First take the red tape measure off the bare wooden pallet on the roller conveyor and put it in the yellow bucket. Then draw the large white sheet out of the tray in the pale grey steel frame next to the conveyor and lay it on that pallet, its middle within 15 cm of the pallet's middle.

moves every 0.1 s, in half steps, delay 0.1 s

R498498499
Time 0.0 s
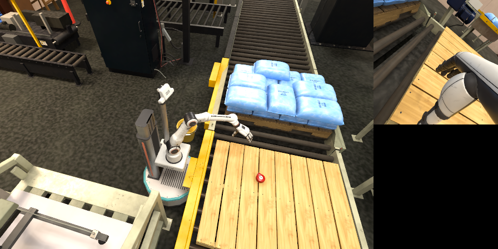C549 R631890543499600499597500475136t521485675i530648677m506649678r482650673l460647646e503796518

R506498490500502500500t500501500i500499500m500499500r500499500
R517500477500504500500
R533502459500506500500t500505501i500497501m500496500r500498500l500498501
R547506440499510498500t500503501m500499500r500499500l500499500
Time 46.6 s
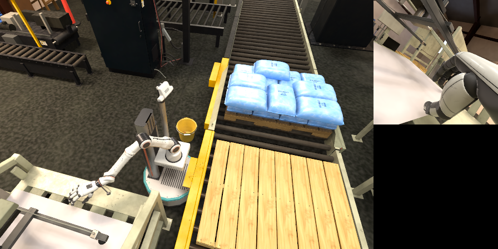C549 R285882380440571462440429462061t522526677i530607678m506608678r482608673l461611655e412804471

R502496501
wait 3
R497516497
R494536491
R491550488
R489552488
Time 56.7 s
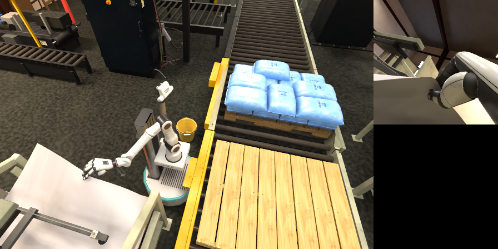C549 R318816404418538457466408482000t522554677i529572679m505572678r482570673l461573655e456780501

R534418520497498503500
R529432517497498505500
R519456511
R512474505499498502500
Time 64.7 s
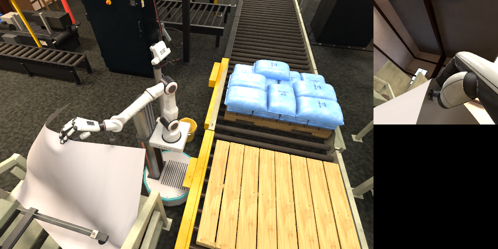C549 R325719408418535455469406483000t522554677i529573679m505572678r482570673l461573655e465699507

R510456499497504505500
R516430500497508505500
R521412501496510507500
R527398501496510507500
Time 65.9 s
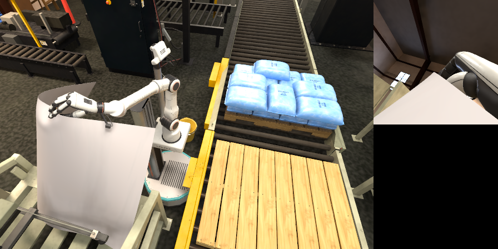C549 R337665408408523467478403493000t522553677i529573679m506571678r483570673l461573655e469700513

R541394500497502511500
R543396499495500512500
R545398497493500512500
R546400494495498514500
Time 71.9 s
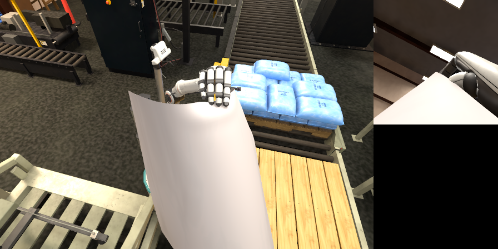C549 R526604361493504400500400496000t522552678i528570678m506571678r483567671l461573655e477702487

hold
hold
hold
hold
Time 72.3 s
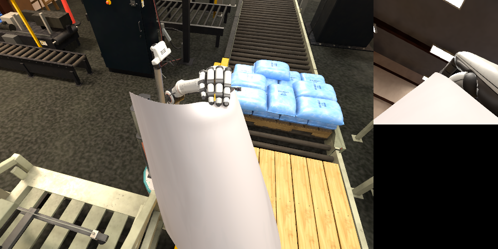C549 R526604361493504400500400496000t521552678i528570678m506571678r483567671l461573655e477702487

hold
hold
hold
hold
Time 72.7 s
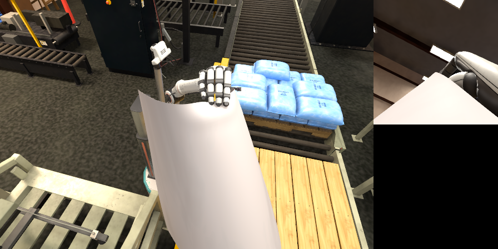C549 R526604361493504400500400496000t521552678i528570678m506571678r483567671l461573655e477702487

hold
hold
hold
hold
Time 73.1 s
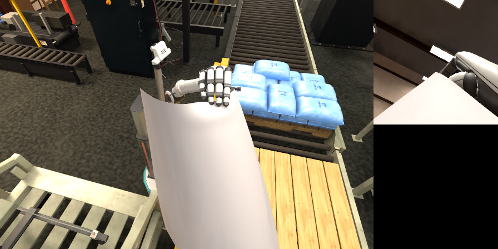C549 R526604361493504400500400496000t521552678i528570678m506571678r483567671l461573655e477702487

hold
hold
hold
hold
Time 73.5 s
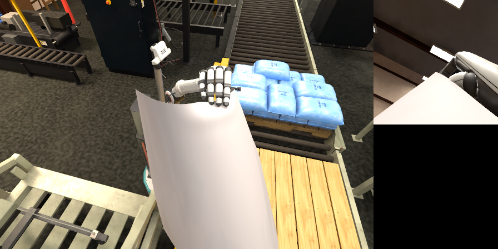C549 R526604361493504400500400496000t522552678i528570678m506571678r483567671l461573655e477702487

hold
hold
hold
hold
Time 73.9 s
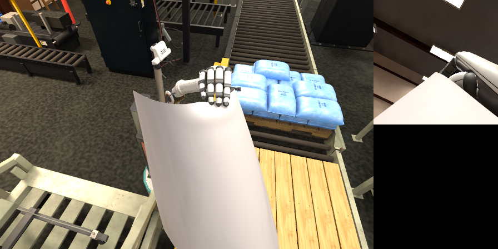C549 R526604361493504400500400496000t521552678i528570678m506571678r483567671l461573655e477702487

hold
hold
hold
hold
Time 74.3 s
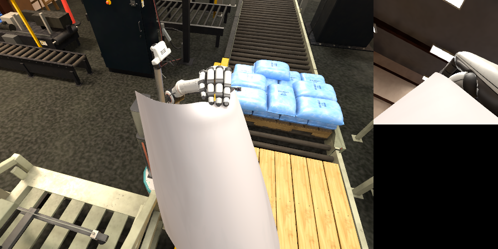C549 R526604361493504400500400496000t521552678i528570678m506571678r483567671l461573655e477702487

hold
hold
hold
hold
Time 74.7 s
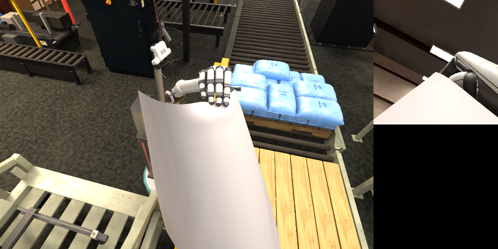C549 R526604361493504400500400496000t521552678i528570678m506571678r483567671l461573655e477702487

hold
hold
hold
hold
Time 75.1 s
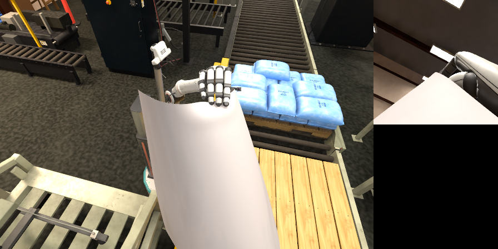C549 R526604361493504400500400496000t521552678i528570678m506571678r483567671l461573655e477702487

hold
hold
hold
hold
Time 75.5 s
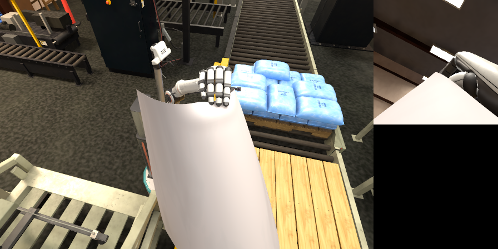C549 R526604361493504400500400496000t521552678i528570678m506571678r483567671l461573655e477702487

hold
hold
hold
hold
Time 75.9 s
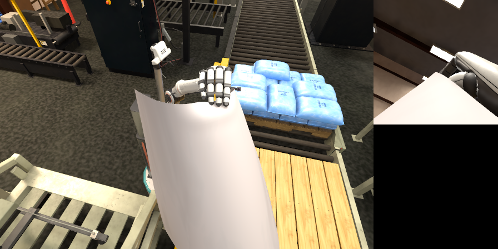C549 R526604361493504400500400496000t521552678i528570678m506571678r483567671l461573655e477702487

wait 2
R516498500496496501500
R536502495492494500500
R563508490488490501500
R582512489486486504500
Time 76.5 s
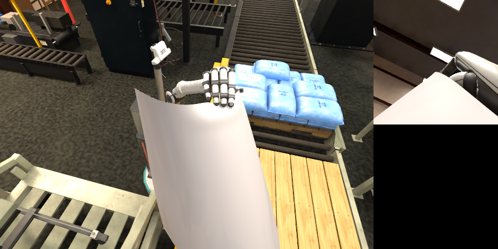C549 R534605360497500400500400500000t521552678i528570678m505571678r483567671l461573655e479703485

R595518490486482504500
R597520493486480504500
R600524497489478505500
R597528500489478505500
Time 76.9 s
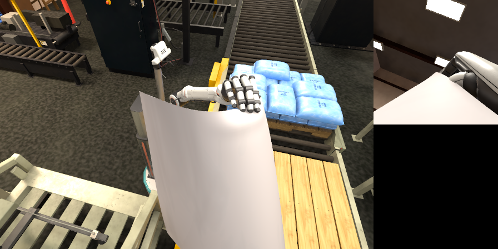C549 R553609358508493401503400507000t521552678i528570678m506571678r483567671l461573655e484705482

R598532504491478504500
R594534503491480504500
R592536505493480506500
R591540508495478505500
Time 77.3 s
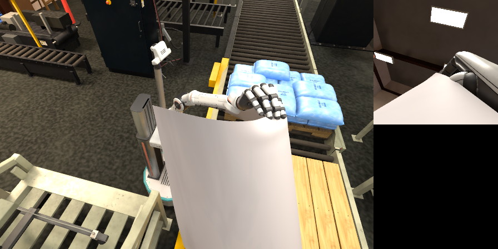C549 R579619358525489404506401513000t521552678i528570678m506571678r483567671l461573655e491709477

R588540512495478505500
R588544514495480505500
R586546515497480505500
R585548517497480505500
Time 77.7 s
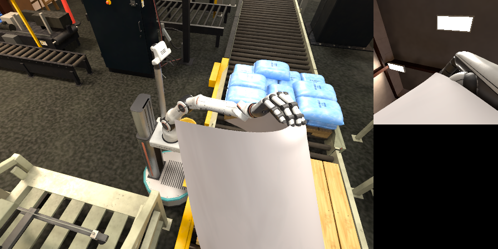C549 R600630361540490409509401515000t521552678i528570678m506571677r483567671l461573655e497712474

R582548520499480504500
R582552522499480504500
R583554526501480502500
R582556528501480502500
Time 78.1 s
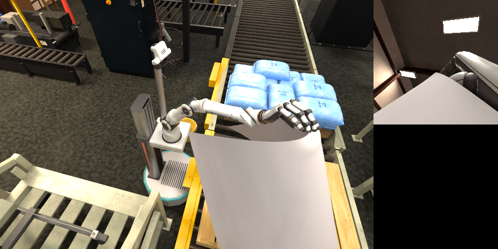C549 R620642365552493415510402515000t521552678i528570678m506570677r483567671l461573655e503716473

R579554533501482502500
R575554534502482501500
R574554539503482497500
R576554545503482495500
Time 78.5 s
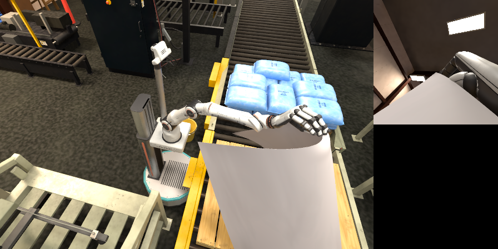C549 R638655373563495423508401513000t521552678i528570678m506570677r483567671l461573655e510721472

R575554549504482491500
R569550552505484486500
R558546555509490479500
R547544554511496472500
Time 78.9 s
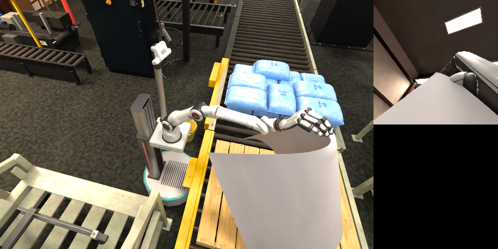C549 R653666383570494429500400509000t521552678i528570678m506571678r483567671l461573655e516725473

R529546542515504471500
R512548524519512477500
R499552511522518482500
R495562503526520487500
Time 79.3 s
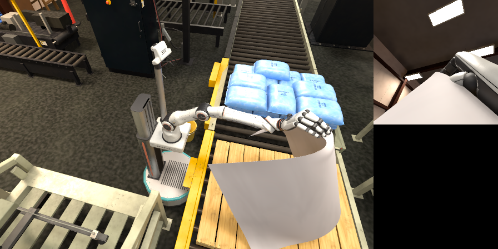C549 R659679390564491424480402495000t522552678i528570678m505572678r483567671l461573655e525732478

R494576500529522492500
R492586500530524496500
R493594504532522502500
R495598505533520506500
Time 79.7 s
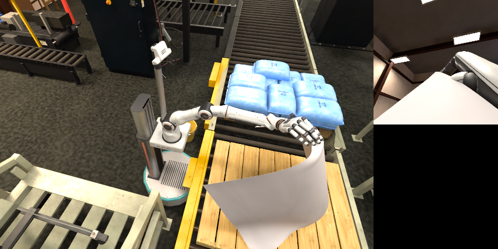C549 R657698390552507415475406477000t522552678i528570678m505573678r483567671l461573655e529734483

R496602509532518510500
R499600513530514513500
R500600516530510513500
R503606520531508515500
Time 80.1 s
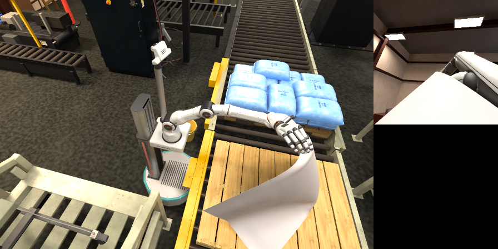C549 R657721393542529414479411460000t522552678i528570678m505573678r483567672l461573655e532736487

R504604524527506516500
R505606528527504518500
R508610531528502520500
R505598536525500516500
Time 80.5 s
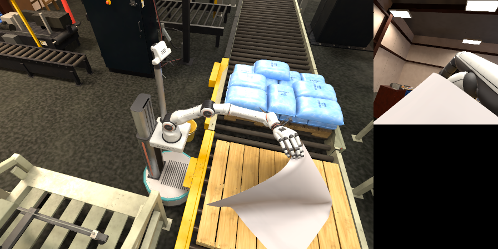C549 R658745400534549420488418444000t522553677i528571678m505572678r483567671l461573655e533737490

R500594539525498516500
R501592543525496516500
R502592547523496517500
R500588548521496517500
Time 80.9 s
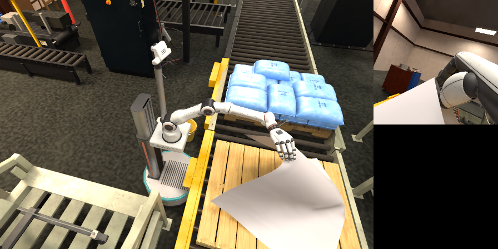C549 R658764408531564429497426432000t522553677i528571678m505572679r483567671l461573655e533736493

R499586554520494515500
R498584556522492515500
R496580563520492515500
R493574568520490513500
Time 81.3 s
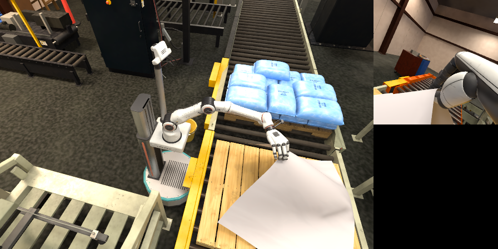C549 R658787423525578443510439421000t522553677i528571678m505573679r483567671l461573655e533734497

R492570572519490511500
R490566575519490511500
R490560581518488512500
R488552588516486512500
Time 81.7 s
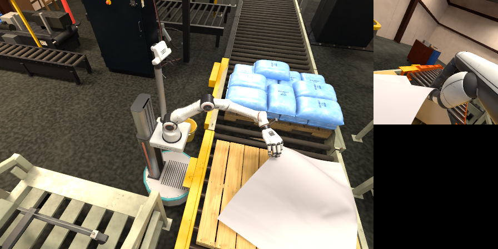C549 R657803441523587456522451415000t522553677i528571678m505573679r483567671l461573655e531732501

R485544593515486511500
R485536595515486509500
R484528597513484509500
R480522600511484510500
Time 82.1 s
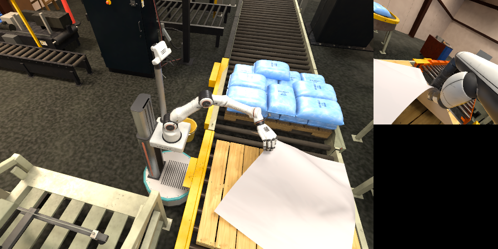C549 R654811460521591465533460415000t522553677i529572679m505572679r483567671l461573655e528729506

R475518604508484508500
R473518602508482506500
R470518599505482505500
R465520598503484505500
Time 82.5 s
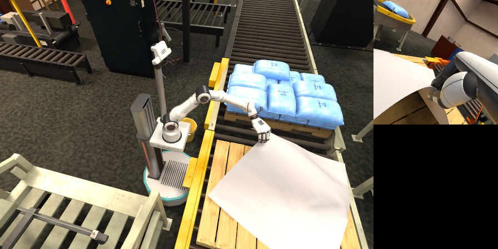C549 R649817485521594472547465419000t522554677i529573679m505572678r483567671l461573655e522723514

R457528596501486504500
R452534587499486502500
R444544580497486503500
R440550571495488503500
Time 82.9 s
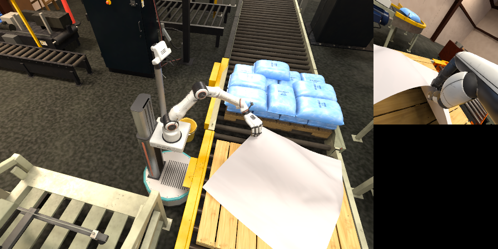C549 R640823504522594473555465424000t522554677i529574679m506571678r483567671l461573655e518721519

R434556558494490502500
R437558545494492500500
R450548530494494500500
R463534518496496501500
